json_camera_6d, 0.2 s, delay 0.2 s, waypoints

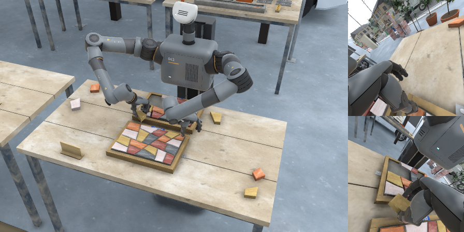R -181 -17 1834, 0 78 62, 76 -41 51, 37, tips 17 19 123, 26 72 125, 6 72 124, -13 42 57. L 85 79 1730, 1 78 63, -88 30 -36, 71, tips 17 -3 124, 28 -90 125, 6 -91 125, -13 -41 66. Base. Camera 1190, 0 -78 -63
{"right": {"position": [-0.181, -0.017, 1.834], "rotation": [-0.654, -0.468, 0.595, 0.757, -0.406, 0.512], "gripper": 0.037, "thumb": [0.017, 0.019, 0.123], "index": [0.026, 0.072, 0.125], "middle": [0.006, 0.072, 0.124], "ring": [-0.013, 0.042, 0.057]}, "left": {"position": [0.085, 0.079, 1.730], "rotation": [0.467, 0.550, -0.692, -0.884, 0.300, -0.358], "gripper": 0.071, "thumb": [0.017, -0.003, 0.124], "index": [0.028, -0.090, 0.125], "middle": [0.006, -0.091, 0.125], "ring": [-0.013, -0.041, 0.066]}, "base": [0.000, 0.000, 0.000]}

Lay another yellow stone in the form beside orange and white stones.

{"right": {"position": [-0.051, -0.036, 1.857], "rotation": [-0.811, -0.359, 0.462, 0.585, -0.510, 0.631], "gripper": 0.022, "thumb": [0.018, 0.035, 0.120], "index": [0.025, 0.064, 0.123], "middle": [0.006, 0.064, 0.122], "ring": [-0.013, 0.042, 0.057]}, "left": {"position": [0.175, 0.154, 1.637], "rotation": [0.199, 0.608, -0.769, -0.980, 0.136, -0.146], "gripper": 0.072, "thumb": [0.016, -0.002, 0.124], "index": [0.027, -0.090, 0.125], "middle": [0.006, -0.090, 0.125], "ring": [-0.013, -0.041, 0.066]}, "base": [0.000, 0.000, 0.000]}
